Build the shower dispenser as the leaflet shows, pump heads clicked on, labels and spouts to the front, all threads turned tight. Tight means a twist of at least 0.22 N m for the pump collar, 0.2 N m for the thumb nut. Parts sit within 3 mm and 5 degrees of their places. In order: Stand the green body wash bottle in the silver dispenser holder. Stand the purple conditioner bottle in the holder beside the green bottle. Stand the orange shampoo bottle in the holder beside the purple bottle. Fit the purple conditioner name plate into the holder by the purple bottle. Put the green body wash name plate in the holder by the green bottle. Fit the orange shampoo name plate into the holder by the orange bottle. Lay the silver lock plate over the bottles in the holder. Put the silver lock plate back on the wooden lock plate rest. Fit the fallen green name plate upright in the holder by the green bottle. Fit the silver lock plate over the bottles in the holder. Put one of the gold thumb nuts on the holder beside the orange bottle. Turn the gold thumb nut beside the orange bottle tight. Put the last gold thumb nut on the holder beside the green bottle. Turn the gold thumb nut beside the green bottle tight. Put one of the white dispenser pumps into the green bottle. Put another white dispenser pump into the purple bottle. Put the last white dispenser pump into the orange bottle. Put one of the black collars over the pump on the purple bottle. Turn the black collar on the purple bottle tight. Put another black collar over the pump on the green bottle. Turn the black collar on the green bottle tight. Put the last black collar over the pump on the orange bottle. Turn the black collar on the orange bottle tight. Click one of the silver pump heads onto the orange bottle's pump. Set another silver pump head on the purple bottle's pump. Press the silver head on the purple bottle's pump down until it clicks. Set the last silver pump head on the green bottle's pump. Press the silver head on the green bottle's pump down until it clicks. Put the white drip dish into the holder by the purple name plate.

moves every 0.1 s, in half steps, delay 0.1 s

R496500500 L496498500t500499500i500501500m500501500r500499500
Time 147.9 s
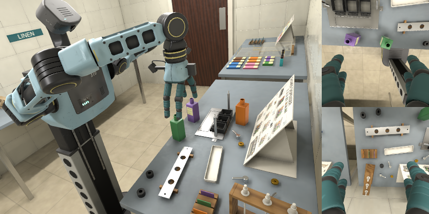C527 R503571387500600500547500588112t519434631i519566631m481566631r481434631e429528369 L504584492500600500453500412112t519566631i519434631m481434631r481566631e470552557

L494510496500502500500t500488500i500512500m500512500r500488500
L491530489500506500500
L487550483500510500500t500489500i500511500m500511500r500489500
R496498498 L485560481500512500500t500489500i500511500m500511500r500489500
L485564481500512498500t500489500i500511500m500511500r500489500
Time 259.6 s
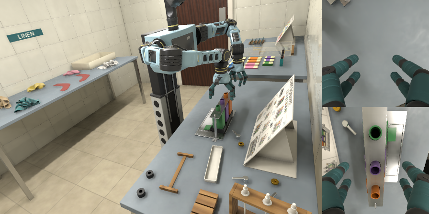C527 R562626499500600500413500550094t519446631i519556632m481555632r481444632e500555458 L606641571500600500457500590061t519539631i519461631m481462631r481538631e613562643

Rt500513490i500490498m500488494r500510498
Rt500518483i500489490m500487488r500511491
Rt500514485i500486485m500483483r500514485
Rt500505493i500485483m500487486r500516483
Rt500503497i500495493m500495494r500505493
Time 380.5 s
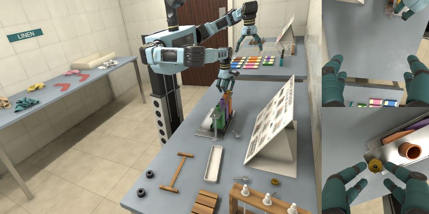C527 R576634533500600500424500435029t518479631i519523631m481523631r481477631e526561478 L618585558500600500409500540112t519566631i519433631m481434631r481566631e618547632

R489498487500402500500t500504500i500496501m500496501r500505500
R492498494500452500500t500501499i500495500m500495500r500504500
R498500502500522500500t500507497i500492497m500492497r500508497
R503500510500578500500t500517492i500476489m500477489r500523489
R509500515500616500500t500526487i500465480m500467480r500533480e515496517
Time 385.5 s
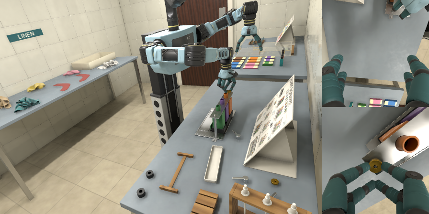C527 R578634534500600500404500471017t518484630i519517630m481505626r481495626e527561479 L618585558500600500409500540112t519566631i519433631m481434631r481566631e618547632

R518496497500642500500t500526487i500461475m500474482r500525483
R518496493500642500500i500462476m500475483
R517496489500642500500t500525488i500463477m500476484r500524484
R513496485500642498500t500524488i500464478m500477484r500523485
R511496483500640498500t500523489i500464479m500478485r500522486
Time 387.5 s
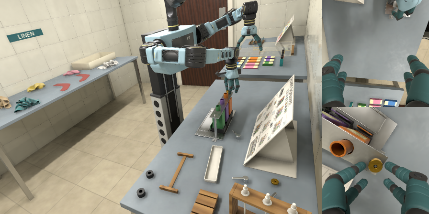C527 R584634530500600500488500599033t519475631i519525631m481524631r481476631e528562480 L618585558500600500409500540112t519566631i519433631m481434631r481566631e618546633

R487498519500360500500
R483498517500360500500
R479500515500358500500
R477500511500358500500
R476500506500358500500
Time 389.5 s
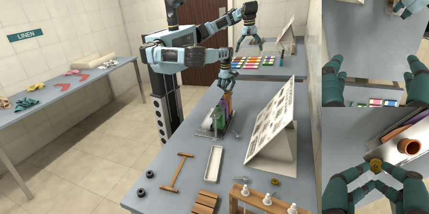C527 R577634534499600500408500462017t519484630i519517630m481504626r481494626e527562478 L618585558500600500409500540112t519566631i519433631m481434631r481566631e618546633

R518498499500642498500t500522490i500466481m500480488r500520488e507500510
R518498495500642500500t500521490i500468482m500481488r500519489
R517498491500642500500t500520491i500469483m500482489r500518490
R515498489500640500500t500520492i500470485m500483490r500517491
R511498485498640500500t500519492m500484491r500516491
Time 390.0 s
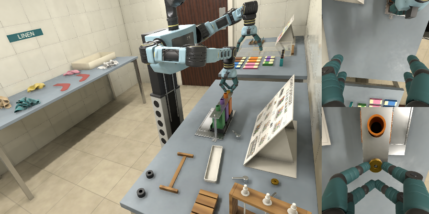C527 R582634533500600500417500556018t519484630i519518630m481504626r481494626e528562481 L618585558500600500409500540112t519566631i519433631m481434631r481566631e618546633

R509498483500642498500i500471485
R505498480500642498500t500514495i500479491m500489494r500511494
R501498478500642498500t500505498i500492497m500496498r500504498
R497498480500634500500t500499500i500501500m500501500r500499500
R497498486500598500500t500497500i500503500m500503500r500497500
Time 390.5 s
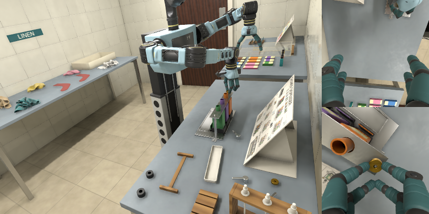C527 R584634529500600500500500600019t519483630i519518631m481505627r481493627e527563480 L618585558500600500409500540112t519566631i519433631m481434631r481566631e618546633

R497498492t500496500i500505500m500505500r500495500
Rt500493500i500507500m500513502r500489502
Rt500494500i500504500m500514503r500488503
R496498500500502500500t500498500m500512503r500489503
Rm500508502r500493502
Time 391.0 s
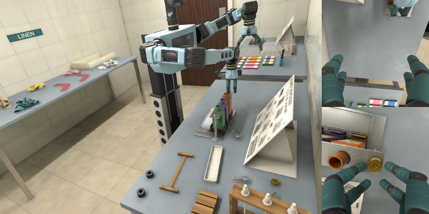C527 R584634528500600500533500594034t519475631i519525631m481518629r481482629e527563479 L618585558500600500409500540112t519566631i519433631m481434631r481566631e618546633

hold
R498498504500476500500r500497501
R499498510500434500500
R499500518500396500500
R497500522500372500500
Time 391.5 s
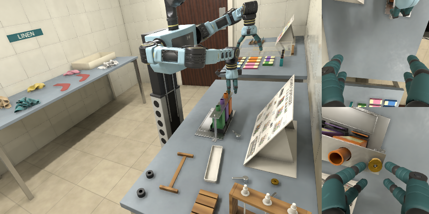C527 R584634529500600500514500599033t519476631i519525631m481524631r481476631e527563479 L618585558500600500409500540112t519566631i519433631m481434631r481566631e618546633

R493500522500364500500
R489498521500360500500
R483498517500360500500
R481498515500360500500
R477498513500360500500
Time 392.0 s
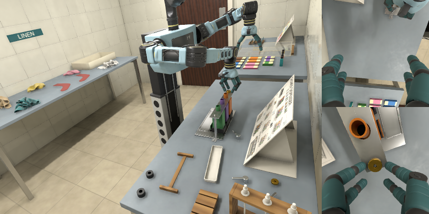C527 R582634533500600500428500569033t519476631i519525631m481524631r481476631e528562481 L618585558500600500409500540112t519566631i519433631m481434631r481566631e618546633

R477500509500360500500
R476500504500358500500
R474500498500358500500
R474498494500358500500
R477498490500360500500
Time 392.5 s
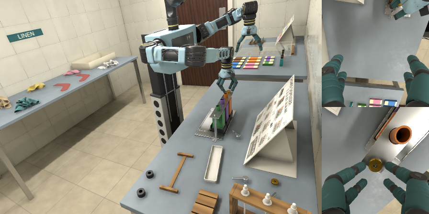C527 R578634534500600500402500478033t519476631i519525631m481524631r481476631e527562480 L618585558500600500409500540112t519566631i519433631m481434631r481566631e618546633

R479498487500360500500t500504500i500496500m500496500r500505500
R481500483500360500500
R487500485500382500500t500504500i500496500
R491500489500424500500t500504500i500496500m500496500r500505500
R496498500500486500500t500504500i500496500
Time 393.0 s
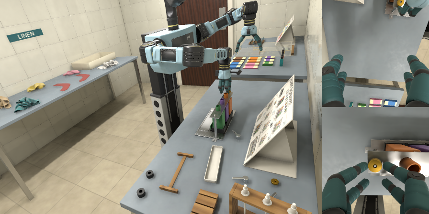C527 R575634531500600500459500409025t519480631i519521631m481520631r481480631e525560476 L618585558500600500409500540112t519566631i519433631m481434631r481566631e618546633

R501498508500552500500t500499500i500496500m500496500
R507498514500600500500t500506498i500491497m500492497r500509497
R511500515500626500500t500519492i500472487m500474487r500527486
R515500515500636500500t500530484i500458472m500461473r500539472
R517498511500640498500t500530482i500457468m500466474r500534473
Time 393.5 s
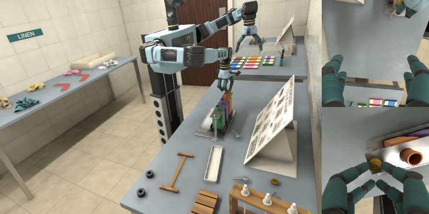C527 R576634533500600500423500436018t518483630i519517630m481506626r481495626e526561478 L618585558500600500409500540112t519566631i519433631m481434631r481566631e618546633

R518498507500642498500t500528485i500458471m500471479r500529478
R518498503500642498500t500526486i500460473m500473481r500527480e509502513
R518498499500642498500t500525487i500461474m500474482r500526481e507502510
R518498495500640500500t500524488i500462476m500475483r500525483e505502508
R517498491500640500500t500524489i500463477m500476484r500524484e502502504
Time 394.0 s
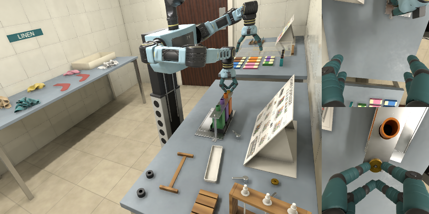C527 R581634534500600500404500529017t518484629i519517630m481505626r481496626e528562480 L618585558500600500409500540112t519566631i519433631m481434631r481566631e618546633

R515498487500642500500t500523489i500464478m500477485
R511498485500642498500r500523485
R507498480498642498500t500522490i500465480m500478487r500522486
R503498480500640498500t500512496i500481492m500488494r500512494
R499498478500642500500t500501500i500501500m500500499r500500499
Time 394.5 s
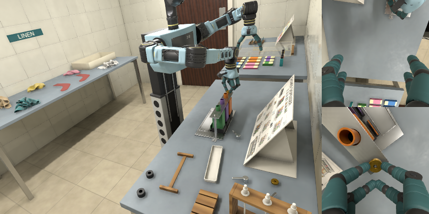C527 R583634530500600500471500596017t518484630i519517630m481505627r481495627e528563481 L618585558500600500409500540112t519566631i519433631m481434631r481566631e618545633

R497498482500618500500t500498500i500502500m500502500r500498500
R497498488500576500500t500496500i500504500m500504500r500496500
Rt500494500i500506500m500510502r500489502
Rt501493500i500506500m500512503r500487503
Rt501497500i500503500m500512503r500488503
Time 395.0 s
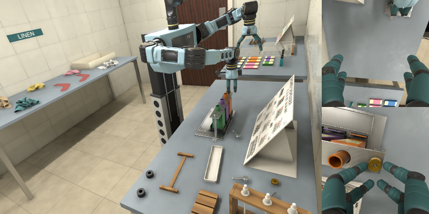C527 R584634528500600500532500595029t518477630i519522631m481513628r481488628e527563479 L618585558500600500409500540112t519566631i519433631m481434631r481566631e618545633

Rm500509502r500491502
R496500502500492500500t500501501
R497500508500452500500
R499498516500406500500m500502501r500498501
R497498522500370500500
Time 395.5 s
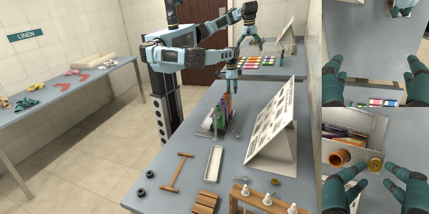C527 R584634528500600500520500598033t519476631i519525631m481523630r481477630e527563479 L618585558500600500409500540112t519566631i519433631m481434631r481566631e618545633

R492498524500352500500
R487500523500346500500
R483500521500344500500
R479498517500344500500
R477498513500344500500
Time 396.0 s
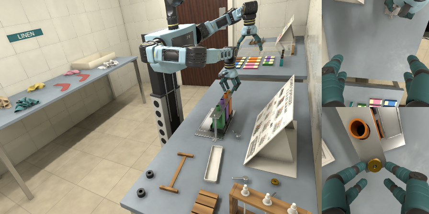C527 R582634533500600500427500568033t519476631i519525631m481524631r481476631e528563481 L618585558500600500409500540112t519566631i519433631m481434631r481566631e618545633

R476498506500344500500
R474498502500344500500
R472500496500344500500
R472500492500344500500
R477500487500344500500
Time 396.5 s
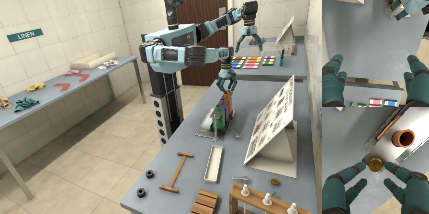C527 R578634534500600500406500466033t519476631i519525631m481524631r481476631e527561479 L618585558500600500409500540112t519566631i519433631m481434631r481566631e618545633

R479498483500344500500t500505500i500495501m500494500r500506500
R485498479500344500500i500490500m500490500
R487498479500352500500t500505500m500495500r500506500
R493498484500392500500t500505500i500495500m500495500r500506500
R495500492500438500500t500506498i500491497m500491497r500509497
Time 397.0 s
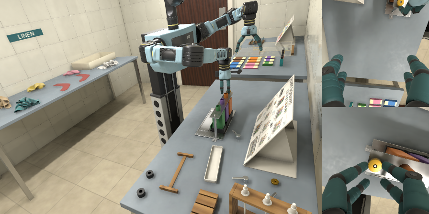C527 R574634530500600500483500401022t519481631i519518631m481517631r481482631e524560476 L618585558500600500409500540112t519566631i519433631m481434631r481566631e618545633

Rt500518492i500472486m500473487r500527487
R498500500500498500500t500529484i500458471m500461472r500539473
R498498506500540500500t500530481i500455465m500465471r500534472
R499498514500582500500t500531482i500454466m500468474r500532474
R503498518500614500500i500454465
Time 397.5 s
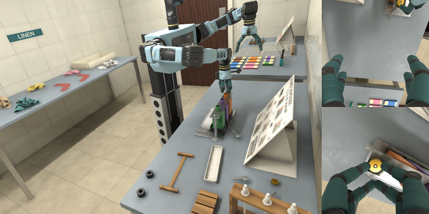C527 R574634530500600500490500401016t519484630i519517631m481504626r481495627e524560475 L618585558500600500409500540112t519566631i519433631m481434631r481566631e618545633

R507498518500628500500i500454464m500467473r500533473
R509498517500632498500t500531482
R513498515500634498500
R515498511500634498500e511504515
R515498509500628498500e513500515
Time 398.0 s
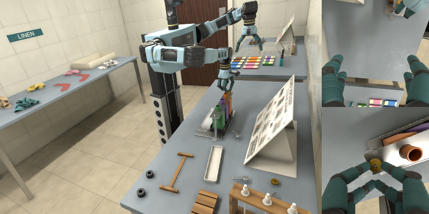C527 R577634533500600500417499445016t519484630i519517631m481504626r481495627e526561478 L618585558500600500409500540112t519566631i519433631m481434631r481566631e618545633

R510498505500594498500
hold
R500496502
hold
hold
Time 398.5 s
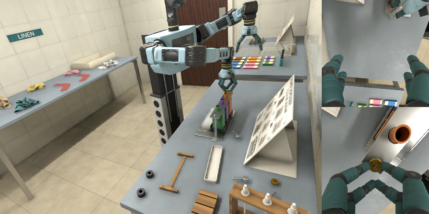C527 R579634534500600500400500491016t519484630i519517631m481504626r481495627e528561480 L618585558500600500409500540112t519566631i519433631m481434631r481566631e618547632

hold
R502498500500534500500
R508498501500568500500
R512498499500594500500
R512496497500600498500
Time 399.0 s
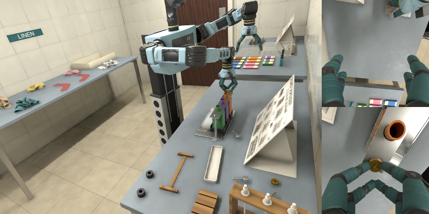C527 R580634534499600500401499512016t518484630i519517631m481504626r481495627e528562480 L618585558500600500409500540112t519566631i519433631m481434631r481566631e618547632

R508496497500576498500
hold
hold
hold
hold
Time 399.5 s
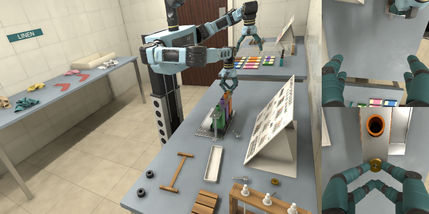C527 R581634533500600500413500549017t518484630i519517631m481504626r481495627e528562481 L618585558500600500409500540112t519566631i519433631m481434631r481566631e618547633

hold
Rt501517493i500472486m500481489r500519489
Rt500499500i500499500m500499500r500499500
Rt500498500i500502500m500502500r500498500
Rt500497500i500504500m500504500r500496500
Rt500493500i500508499m500513501r500489501
Rt501491500i500508499m500515502r500487502
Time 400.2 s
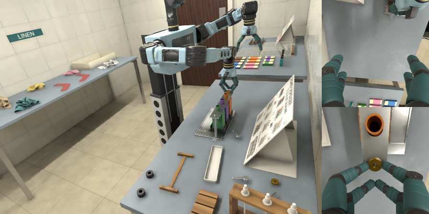C527 R581634534500600500413500549023t517481630i519520631m481507627r481492627e528562481 L618585558500600500409500540112t519566631i519433631m481434631r481566631e618547632

Rt501495501i500504500m500514503r500487503
Rt501499500m500509502r500491502
Rm500506502
Rt500501500r500497501
hold
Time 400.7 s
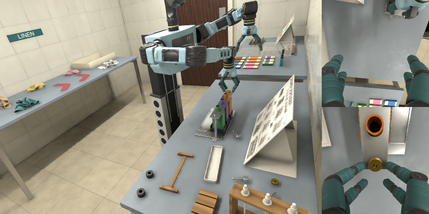C527 R582634533500600500413500550036t519474631i519526631m481523630r481477630e528562481 L618585558500600500409500540112t519566631i519433631m481434631r481566631e618547632

hold
R496484500r500499500
R496464500
R498440500
R498424502
R496422502
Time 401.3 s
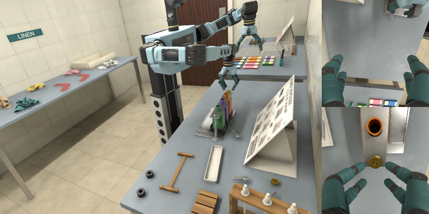C527 R582629533500600500413500550035t518474631i519526631m481525631r481475631e528560480 L618585558500600500409500540112t519566631i519433631m481434631r481566631e618547632

R496430502
R496452500
hold
R498490500
R498496500
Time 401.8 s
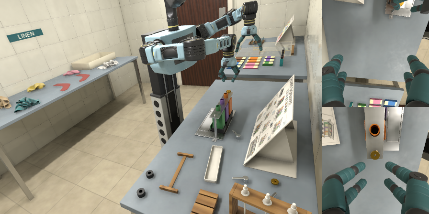C527 R581617534500600500413500550035t518474631i519526631m481525631r481474631e527554480 L618585558500600500409500540112t519566631i519433631m481434631r481566631e618547632

hold
hold
B500498502
B502490508
B504480517
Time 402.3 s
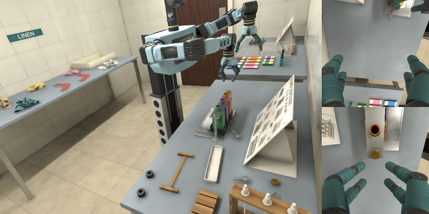C527 R581617534500600500413500549035t518474631i519526631m481525631r481474631e527554480 L618585559500600500408500540112t519566631i519433631m481434631r481566631e617547632

B505469527
B507460534
B509452541
B511445547
B512440552
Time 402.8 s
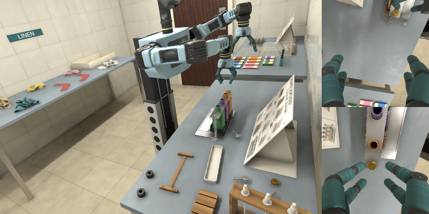C527 R574617526500600500408500538035t518474631i519526631m481525631r481474631e527554467 L607585555500600500404500529112t519566631i519433631m481434631r481566631e601546629

B513437555
B513435556
B513435556
B513437554
B512441551
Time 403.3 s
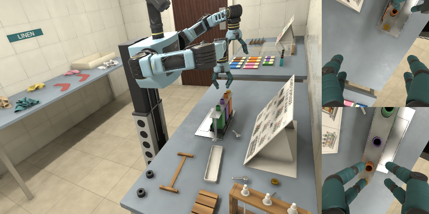C527 R565617511500600500402500518035t518474631i519526631m481525631r481474631e531554445 L591585546500600500400500508112t519566631i519433631m481434631r481566631e570547618

B511446547
B509453541
B507461534
B505470526
B503480517
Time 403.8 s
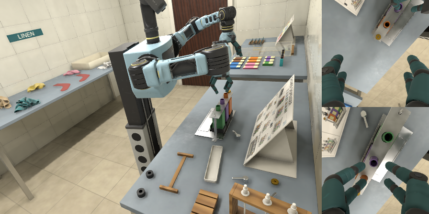C527 R561617499500600500400500502035t518474631i519526631m481525631r481474631e538554427 L581585538500600500400500492112t519566631i519433631m481434631r481566631e546547604

B502490508
hold
hold
hold
hold
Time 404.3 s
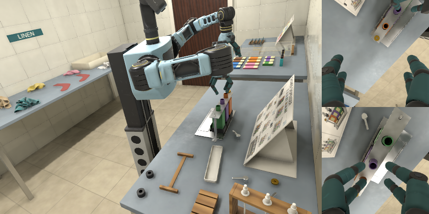C527 R560617498500600500400500500035t518474631i519526631m481525631r481474631e540554424 L580585537500600500401500490112t519566631i519433631m481434631r481566631e542547601

hold
hold
hold
hold
R500498470500490500500t500499500i500501500m500502500r500499500
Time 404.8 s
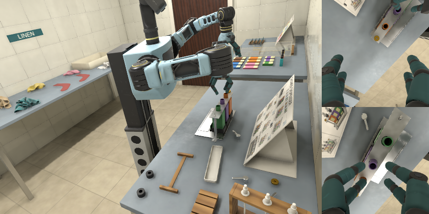C527 R560617497500600500400500500035t518474631i519526631m481525631r481474631e540554424 L580585537500600500401500490112t519566631i519433631m481434631r481566631e543547601

R502498436500478500500
R507498396500464500500m500501500
R508500368500454500500
R509500352500448500500
R508502346500446500500
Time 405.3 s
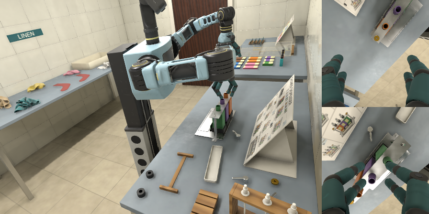C527 R562617481500600500402500480037t518474631i519526631m481526631r481474631e537554411 L580585537500600500401500490112t519566631i519433631m481434631r481566631e543547601

R508502346498446500500
R508504344498444500500
R510506344498444500500
R510508342498444502500
R510510342498444502500
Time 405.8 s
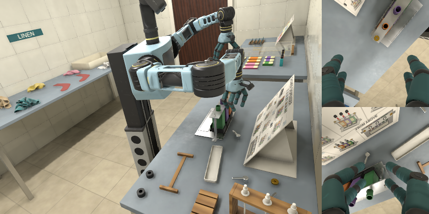C527 R564618450501600501417501445037t518474631i519526631m481526631r481474631e524555388 L580585537500600500401500490112t519566631i519433631m481434631r481566631e542547601

R508512342498444500500
R508514344498446500500
R508518344498446500500e427504453
R510522344498446500500
R510526346498444500500
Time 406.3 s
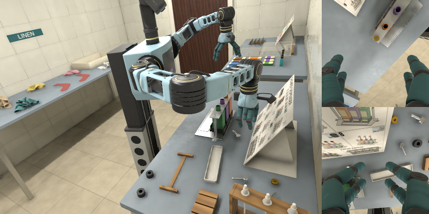C527 R567621419500600501443500418037t518474631i519526631m481526631r481474631e507557374 L580585537500600500401500490112t519566631i519433631m481434631r481566631e542547601

R512532348498446500500
R509542352498446500500
R509560364498450500500
R505578382498456498500
R503604416498470498500
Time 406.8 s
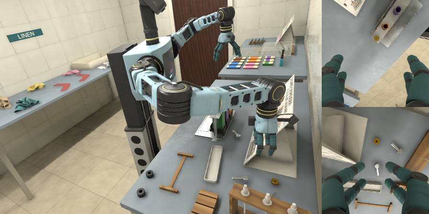C527 R569629389499600501477500403037t518474631i519526631m481526631r481474631e497560369 L580585537500600500401500490112t519566631i519433631m481434631r481566631e542547601

R501622452
R499622480498492498500e527540514
R500610496e529536516
R498574502
R498540504
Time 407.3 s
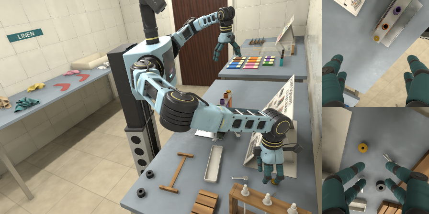C527 R570652380499600500487500401037t518474631i519526631m481526631r481474631e499567370 L580585537500600500401500490112t519566631i519433631m481434631r481566631e542547601

hold
hold
R500500502500500500500
hold
hold
